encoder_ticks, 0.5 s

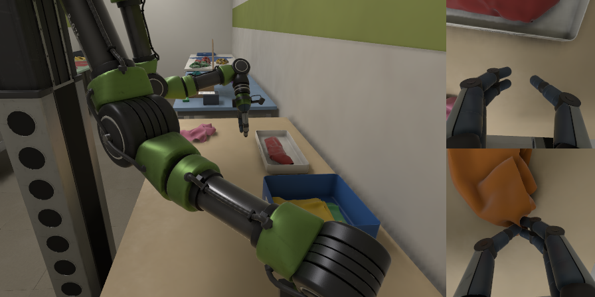R joints 44 24 61 31 -108 49, 477 -517 71, 7 -2 -100, -1 -100 2, 0, tips 0 -7 145, 12 6 147, -12 4 147. L joints 18 1 101 41 -107 81, 470 271 131, 9 0 -100, 0 -100 0, 30, tips 0 24 145, 12 -23 146, -12 -23 146. Torso joints 732. Base. Camera 333 -788 524, 4 91 -40, 100 -5 0
2544,2319,2739,2403,817,2605,0,0,-7,145,12,6,147,-12,4,147,2256,2061,3196,2519,831,2967,30,0,24,145,12,-23,146,-12,-23,146,732,0,0,2048

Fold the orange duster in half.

2546,2297,2822,2425,785,2640,0,0,22,127,12,-19,134,-12,-19,134,2256,2061,3195,2519,831,2966,30,0,25,145,12,-24,146,-12,-24,146,732,0,0,2048
